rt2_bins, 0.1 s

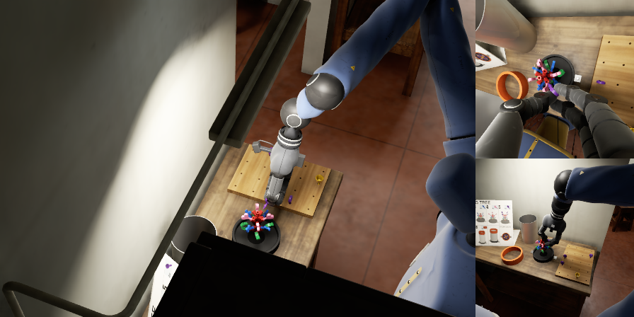R 547 -12 132, 2 31 -95, 22 -93 -29, 0, tips 0 -7 175, 15 8 178, -15 2 175. Camera 110 1013 1655, 30 -56 -78, -87 -49 2

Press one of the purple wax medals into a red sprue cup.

0 128 129 127 128 128 128 255 128 128 128 128 128 128 128 128 128
